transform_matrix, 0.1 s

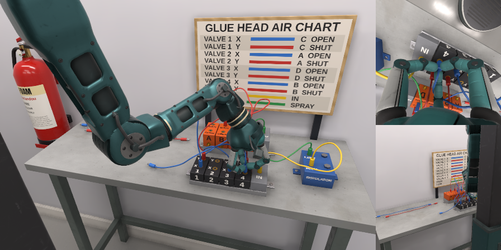R 404 -242 62, 7 -6 -100, 0 100 -6, 7, tips 0 -11 135, 12 7 136, -10 6 136. Base. Camera -190 -325 534, 80 35 -48, 37 -93 -5
matrix: -0.997 0.001 0.073 0.404 -0.003 0.998 -0.057 -0.242 -0.073 -0.057 -0.996 0.062; gripper: 0.007; thumb: 0.000 -0.011 0.135; index: 0.012 0.007 0.136; middle: -0.010 0.006 0.136
base: 0.000 0.000 0.000

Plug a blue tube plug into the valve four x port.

matrix: -0.998 0.001 0.068 0.403 -0.002 0.999 -0.055 -0.242 -0.068 -0.055 -0.996 0.055; gripper: 0.000; thumb: 0.000 0.000 0.127; index: -0.005 -0.003 0.122; middle: 0.007 -0.004 0.121
